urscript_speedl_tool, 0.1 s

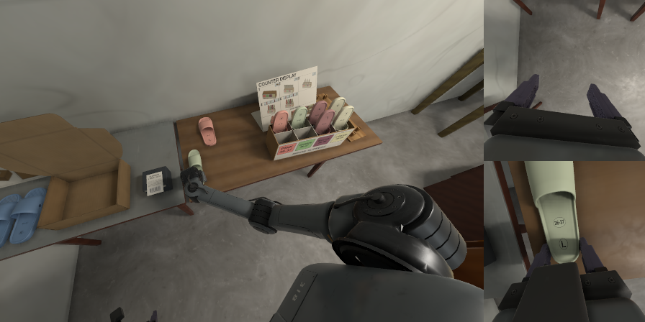R -235 818 342, -10 95 29, 95 0 31, 58. L -341 718 -202, -35 93 13, 91 30 29, 94. Base. Head -49 60. Camera 1585, 0 87 50, 100 0 0

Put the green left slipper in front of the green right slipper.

speedl(in_tool([0.007, 0.001, -0.076, 0.00, 0.00, 0.00]), a=5) # right
rq_move(104) # right
speedl(in_tool([0.000, 0.000, 0.000, 0.00, 0.00, 0.00]), a=5) # left
rq_move(0) # left
set_base([0.000, 0.000, 0.00])
set_head([0.00, 0.00])
